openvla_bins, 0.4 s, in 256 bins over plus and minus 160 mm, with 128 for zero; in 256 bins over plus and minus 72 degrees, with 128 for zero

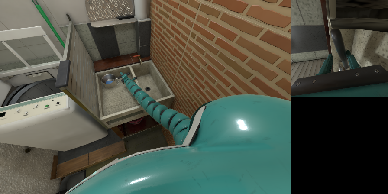R -234 -220 980, -52 -57 63, 26 60 76, 43. Camera 849, 0 -56 -83

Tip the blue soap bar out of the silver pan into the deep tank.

125 127 132 128 131 127 127
